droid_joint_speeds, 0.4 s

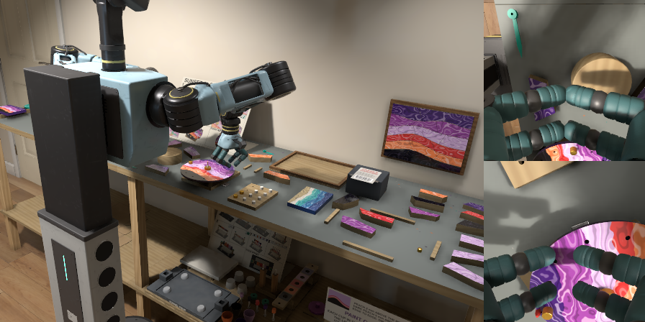R joints 106 29 -125 105 -82 60 90, 443 -109 62, 1 0 -100, -93 36 -1, 13, tips 19 -15 109, 19 15 109, -19 15 109, -19 -15 109. L joints 106 65 -112 124 -89 80 58, 396 235 126, 0 0 -100, 100 0 0, 0, tips 19 8 108, 19 -6 108, -19 -6 108, -19 7 108. Torso joints 724. Base. Camera -676 -919 649, 77 52 -38, 57 -82 4

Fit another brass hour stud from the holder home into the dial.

[-0.25, 0.73, -0.01, 0.52, -0.62, 0.09, -0.67, 0.88, 0.000, 0.000, 0.000, 0.000, 0.000, 0.000, 0.000, 0.000, 0.000, 0.000, 0.000, 0.000, -0.01, 0.00, -0.01, -0.01, -0.01, -0.01, 0.00, 1.00, 0.000, 0.000, 0.000, 0.000, 0.000, 0.000, 0.000, 0.000, 0.000, 0.000, 0.000, 0.000, 0.006, 0.000, 0.000, 0.000]
